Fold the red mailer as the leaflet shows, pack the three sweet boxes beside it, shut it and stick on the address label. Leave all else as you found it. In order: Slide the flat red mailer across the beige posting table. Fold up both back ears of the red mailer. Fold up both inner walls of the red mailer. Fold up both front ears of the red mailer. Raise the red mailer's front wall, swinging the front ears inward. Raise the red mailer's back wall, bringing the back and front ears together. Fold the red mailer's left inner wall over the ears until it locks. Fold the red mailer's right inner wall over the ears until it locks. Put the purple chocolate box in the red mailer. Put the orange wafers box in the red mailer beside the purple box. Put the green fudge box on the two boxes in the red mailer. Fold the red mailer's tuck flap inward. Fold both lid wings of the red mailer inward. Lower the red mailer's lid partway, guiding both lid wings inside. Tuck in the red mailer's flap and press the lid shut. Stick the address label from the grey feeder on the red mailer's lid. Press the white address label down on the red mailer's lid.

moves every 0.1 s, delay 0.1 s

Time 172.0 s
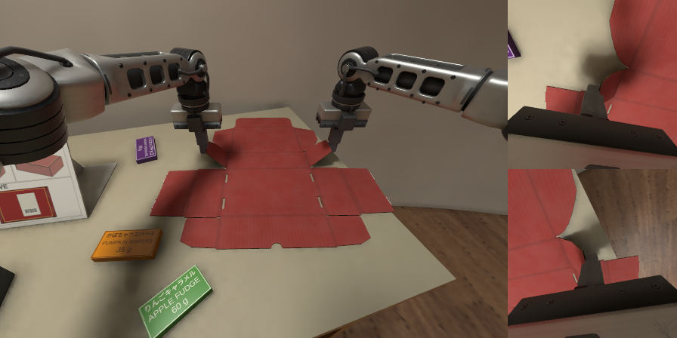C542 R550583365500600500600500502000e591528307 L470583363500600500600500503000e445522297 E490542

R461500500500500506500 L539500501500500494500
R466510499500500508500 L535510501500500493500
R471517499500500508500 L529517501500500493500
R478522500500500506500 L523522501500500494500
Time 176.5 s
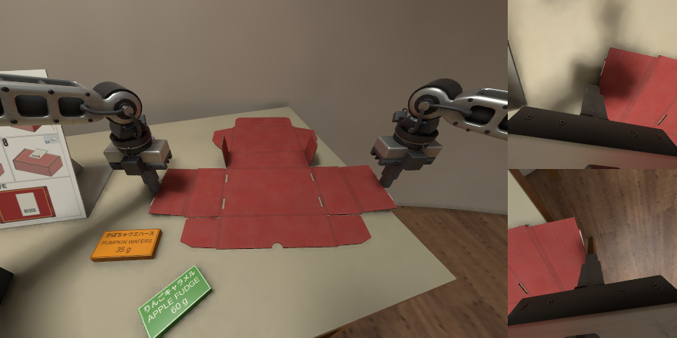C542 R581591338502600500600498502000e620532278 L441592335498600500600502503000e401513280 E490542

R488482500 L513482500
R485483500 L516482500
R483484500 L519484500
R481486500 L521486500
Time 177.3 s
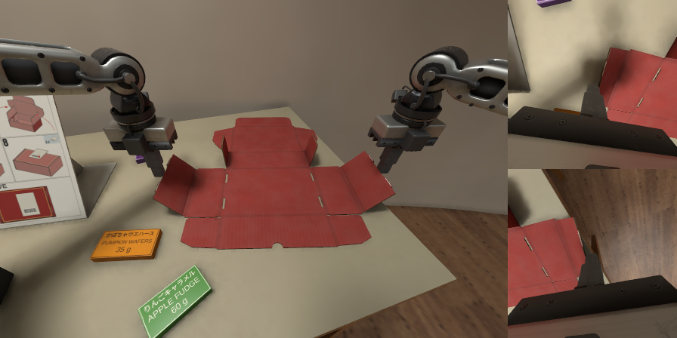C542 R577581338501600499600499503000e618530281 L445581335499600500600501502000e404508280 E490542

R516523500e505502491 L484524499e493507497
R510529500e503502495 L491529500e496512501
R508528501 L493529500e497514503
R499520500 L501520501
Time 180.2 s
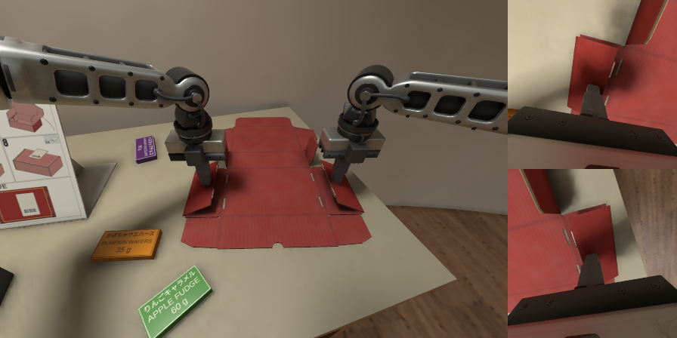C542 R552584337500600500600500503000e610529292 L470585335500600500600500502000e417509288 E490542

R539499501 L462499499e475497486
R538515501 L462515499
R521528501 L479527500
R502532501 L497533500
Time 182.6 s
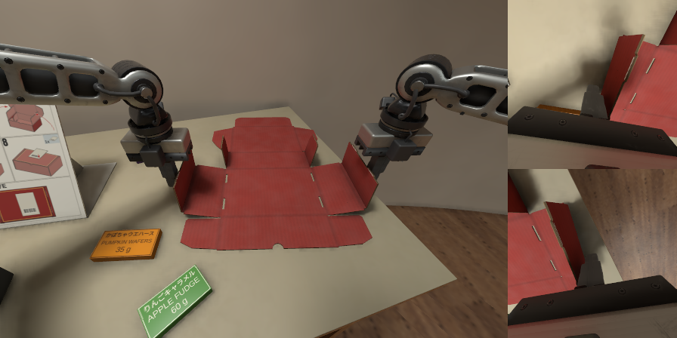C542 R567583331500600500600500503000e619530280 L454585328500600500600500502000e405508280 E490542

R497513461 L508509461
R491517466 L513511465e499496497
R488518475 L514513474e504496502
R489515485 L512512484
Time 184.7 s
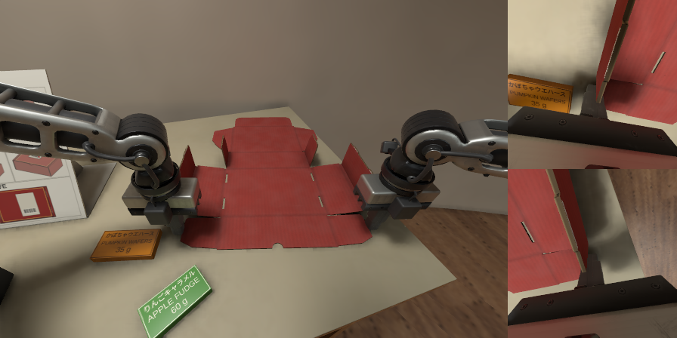C542 R562594310502600500600498502000e623533273 L462594307498600499600502503000e404508280 E490542

R489484499 L512483500501500497500
R487483499 L514482500
R484483499 L517483500
R486486499 L516486500
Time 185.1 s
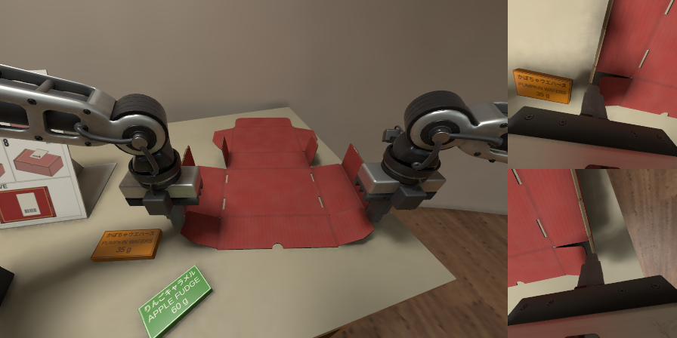C542 R560587310502600501600498502000e622532274 L464587307498600500600502503000e405505279 E490542

R501494500 L500493500e496496494
R518504500 L483504500
R521521501 L479521500
R512534500 L488534499
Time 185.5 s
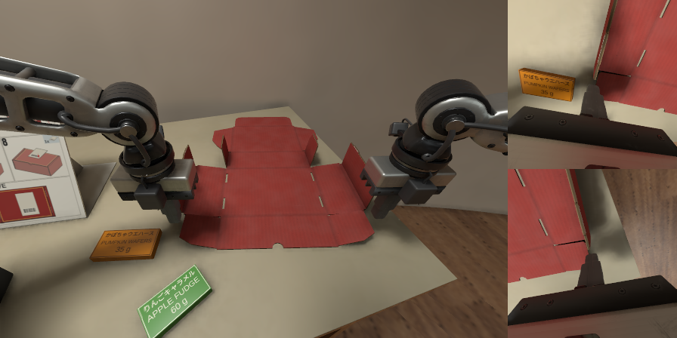C542 R563585310500600500600500503000e623531272 L461585307500600500600500503000e403503276 E490542

R499529500 L501529500
R490512500e496498510 L511513500e504505507
R487493500 L512494501e510494505
R488480500 L512481501
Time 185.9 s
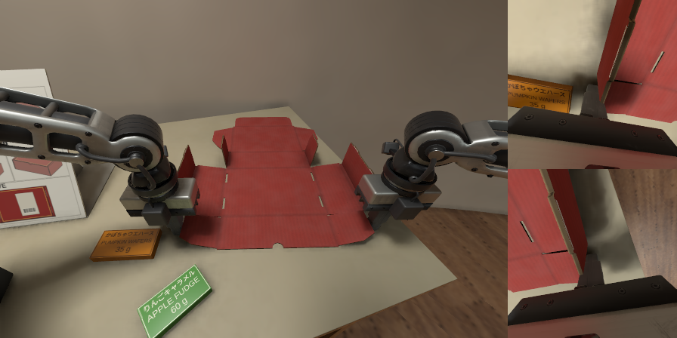C542 R562594310500600500600500503000e623533272 L462595307500600500600500503000e403508279 E490542

R482474499 L519473501
R474474499 L527473501
R465478499500500502500 L535477501
R460486499499500503500 L540485501500500498500
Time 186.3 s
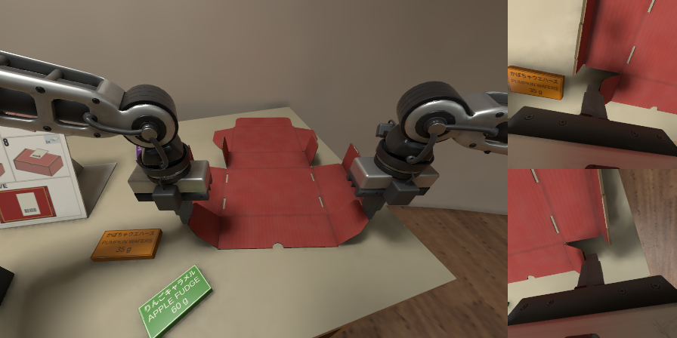C542 R551583310500600501600500502000e618529281 L473583307500600500600500503000e411502281 E490542

R461496499499500505500 L540496501500500495500e525500513
R463505499500500507500 L537506501500500493500e520505512
R468514499500500507500 L531514501500500492500e515510511
R475520499500500507500 L525520501500500493500
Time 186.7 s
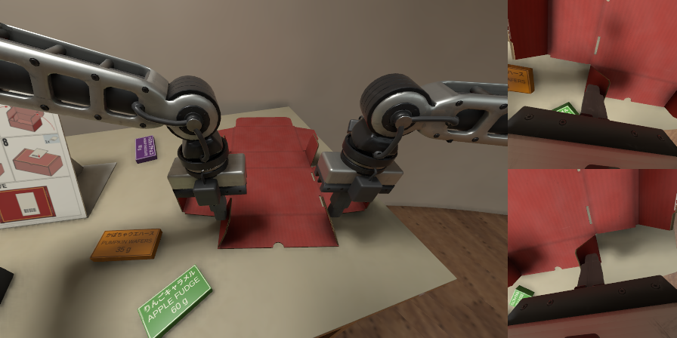C542 R537583309493600500600507502000e612528290 L487583308507600500600493503000e418503285 E490542

R482523499500500506500 L518523500501500495500
R487522499 L513523500501500496500
R492515500 L508515500500500498500
R496504500 L504503500
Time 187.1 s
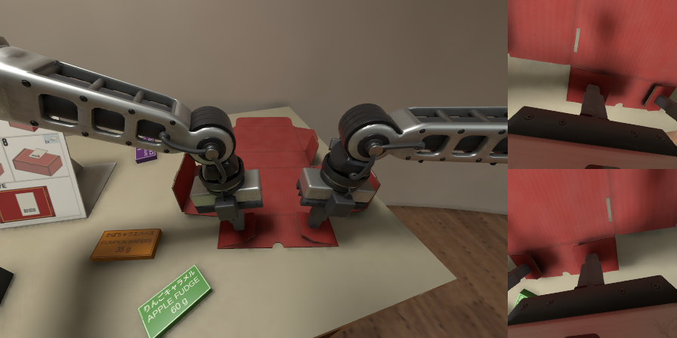C542 R530593309487599500599513502000e608532294 L494593308514599500599486503000e423509290 E490542

R499488500 L501489500500500501500
R500474500500500499500 L500475500500500502500
R500460500500500497500 L500460501500500503500
R499453500500502496518 L501455502500500504520
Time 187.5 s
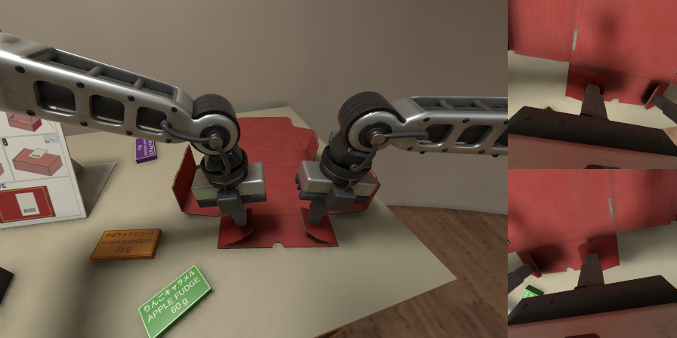C542 R530585309488599500599512502000e607530294 L494586308512599500599488503000e423507289 E490542

R501460500499513496500e494478503 L503472508500500504500e510485497
R505472500499526497540 L505495516500500503540
R512483499498533498527 L506507520500500502532
R518490498498534499533 L505508521500500502540
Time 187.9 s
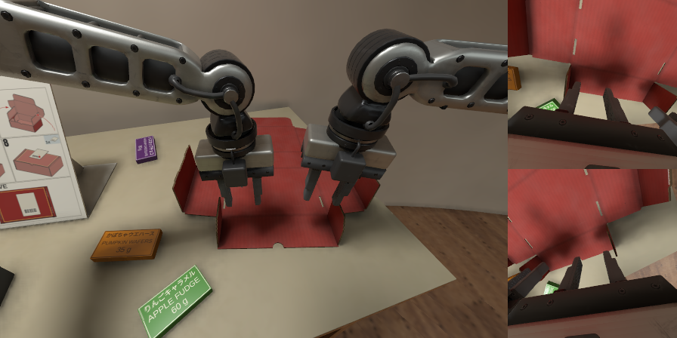C542 R532570309493600501595507471045e606522295 L496577314507600500600493503052e428503289 E490542

R522498498499534499500 L505508521
R522506497499533499523 L506508521500500502529
R519513498498533498500 L505508520
R514518498498534498500 L505508520500500502500
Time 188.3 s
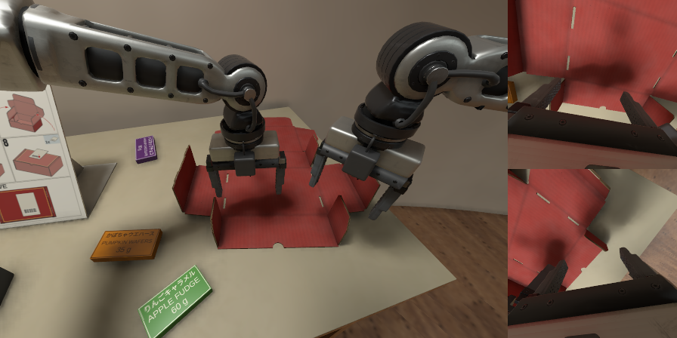C542 R540570308495600502574505433096e611523289 L498580321504600500600496503110e432506291 E490542

R507522499498534498500e505503496 L504510520
R503524500499533499500 L505511519500500502500
R500524500499533499500 L504513517501500502500
R500524500499532499500 L504515515501500502500
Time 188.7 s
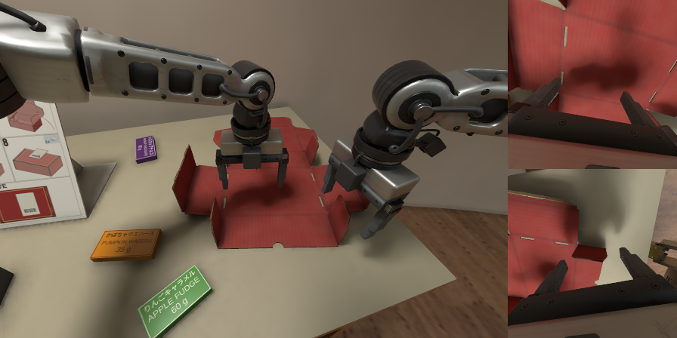C542 R543580307498600501533502406096e613525287 L500584330501600500600499503110e439511294 E490542

R500524500499524499500 L503518512
R500522500499515499500 L502519508
R500514500 L501512504
hold
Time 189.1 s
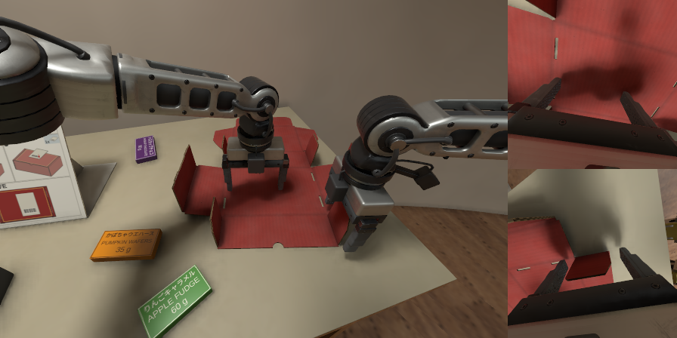C542 R543589307500600500503500400096e612528289 L501592334500600500600500503110e443516295 E490542

hold
hold
R500498506 L501507501
R500497512500501500500 L501513502
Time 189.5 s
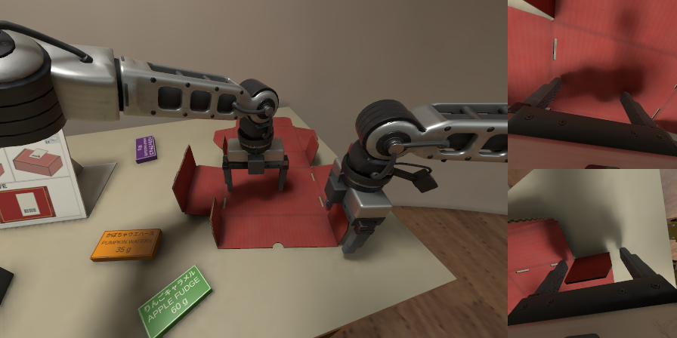C542 R543590307500600500503500400096e612529289 L501592334500600500600500503110e444517296 E490542

R500493512 L501515501
R500488508 L500513500
R500486507 L500514500499501500500
R500486509
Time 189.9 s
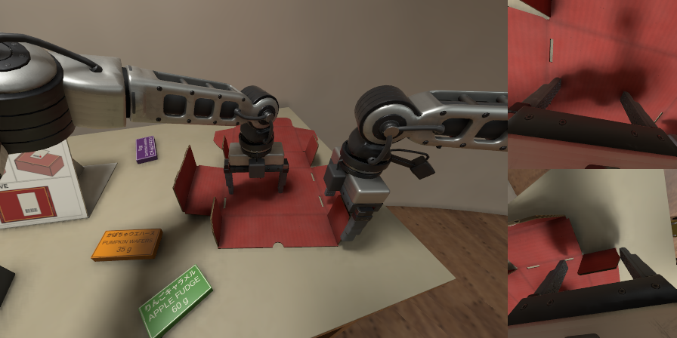C542 R543586312500600500502500400096e611528291 L502595335500600501600500503110e444519297 E490542

R500486512
R500486515
R499486518
R500488520e497491503
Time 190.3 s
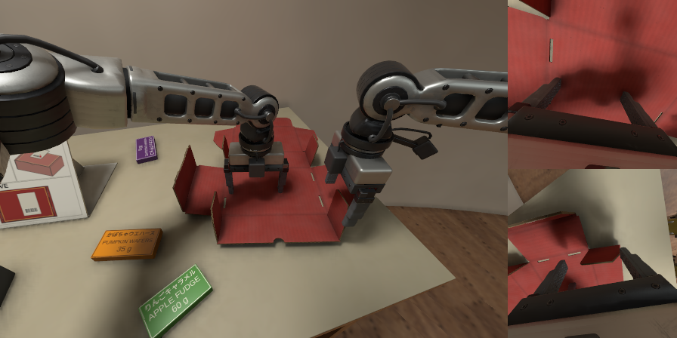C542 R543580316500600499502499400097e610526292 L502595335500600500600500503110e445519297 E490542

R500491522
R500494525
R500496527
R500499528
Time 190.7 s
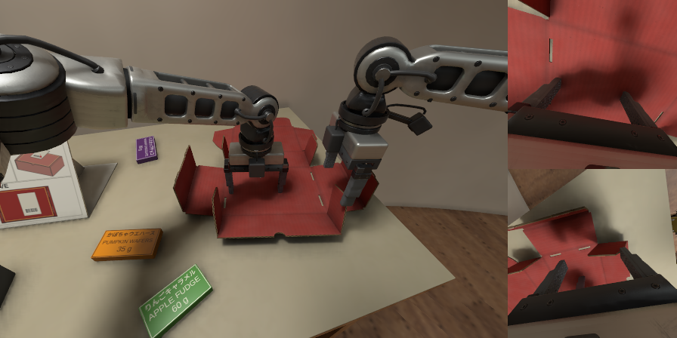C542 R542575324500600498502498400097e608523294 L502595336500600500600500503110e445519297 E490542

R500503527
R500506526
R500510525
R500514524
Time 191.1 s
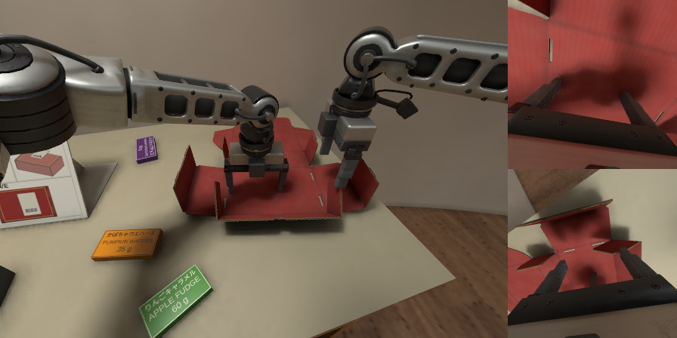C542 R542573333500600498502498400096e604522297 L502595335500600500600500503110e445519297 E490542

R501519521
R501522517502500500500
R501523510
R502523503
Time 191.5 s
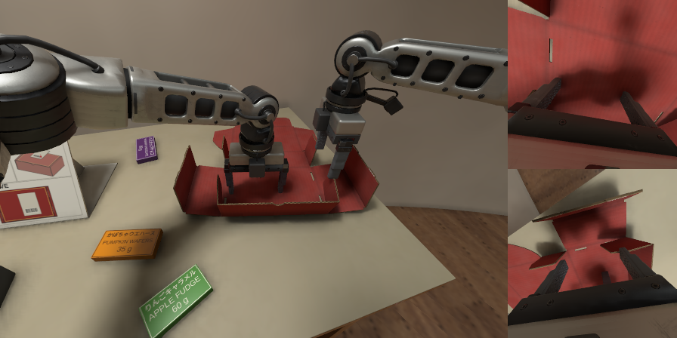C542 R542576342499600499502499400095e601524301 L502595335500600500600500503110e445519297 E490542

R502521499
hold
hold
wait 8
R502516496
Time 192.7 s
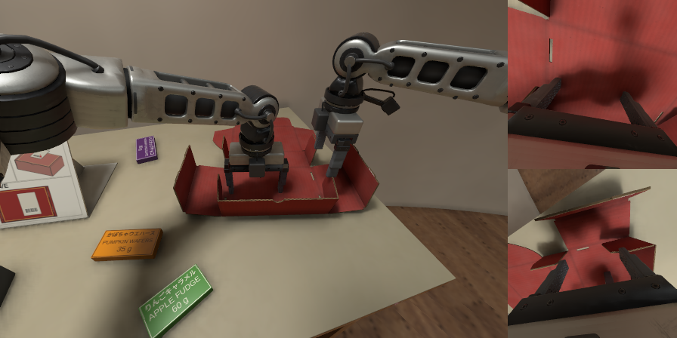C542 R542576342499600498502498400094e600524301 L502595335500600500600500503110e445519297 E490542

R502502492
R502487491502500499507
R502480510
R500479531503500500505
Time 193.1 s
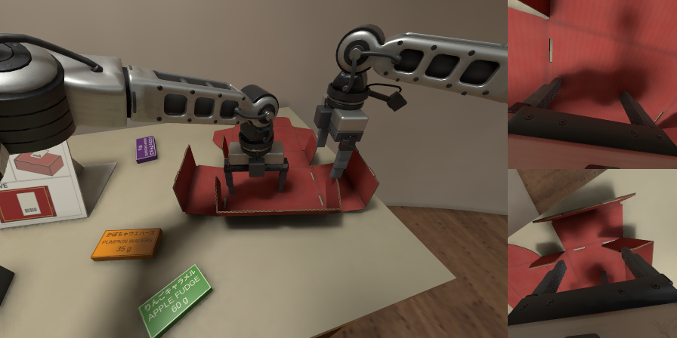C542 R542572340500600498502498400101e601523300 L502595335500600500600500503110e445519297 E490542

R499487544e478491514
R500497548501500500503e474494516 Le503503501
R500512545
R500527537500500500500
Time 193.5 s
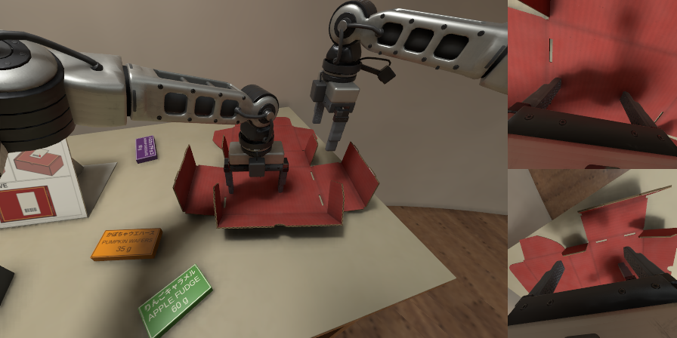C542 R542569360500600500502500400110e590520307 L502595335500600500600500503110e445518296 E490542

R500541522
R500547509
R500542502
R500531501
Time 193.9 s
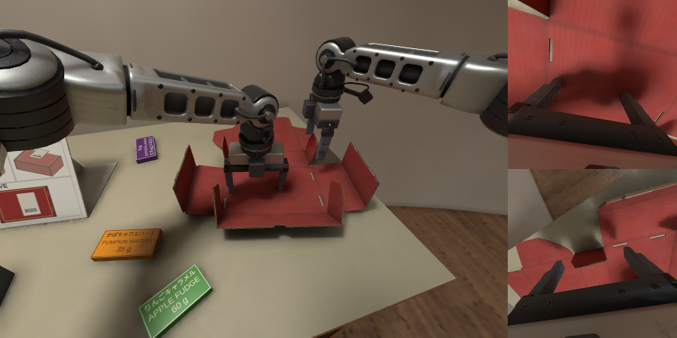C542 R542584365500600500502500400110e587526309 L502595335500600500600500503110e445518296 E490542

R500517501
hold
hold
hold
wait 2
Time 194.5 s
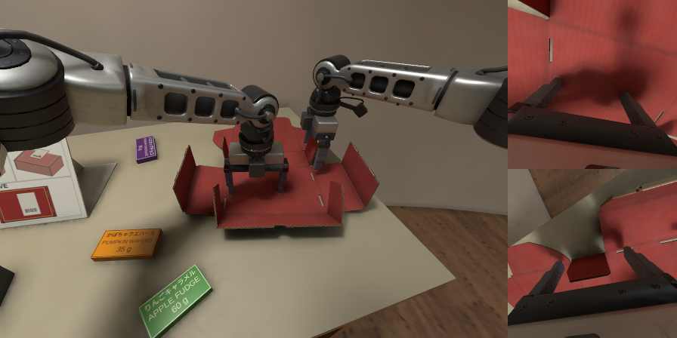C542 R542589365500600500502500400110e587529309 L502595335500600500600500503110e445518296 E490542

R500503502
hold
hold
hold
R501502496
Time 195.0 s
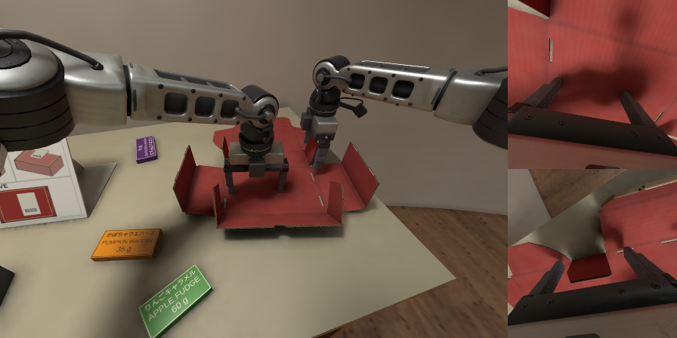C542 R542590365500600500502500400110e587530309 L502595335500600500600500503110e445518296 E490542

R501501491
R501495491
R501489494499500500500
R500487495
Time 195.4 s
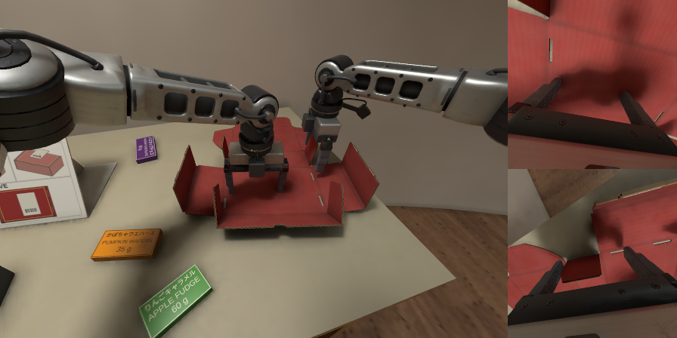C542 R542588362500600501502501400110e590529308 L502595335500600500600500503110e445518296 E490542

R500487493
R500486490
R501486487
R500487484
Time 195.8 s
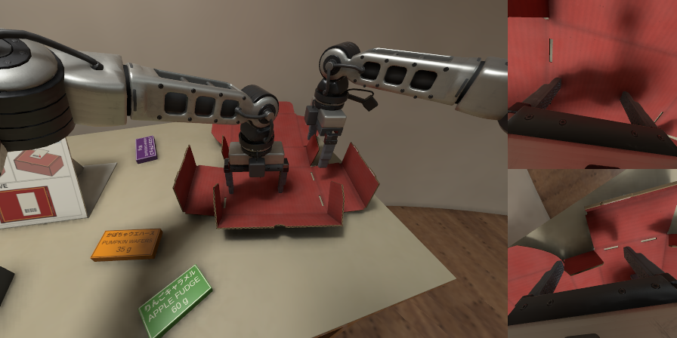C542 R542581358500600501502501400110e592526307 L502595335500600500600500502110e445518296 E490542

R500490481
R501491480495500499500
R501494477491499499500
R501496476488499499500
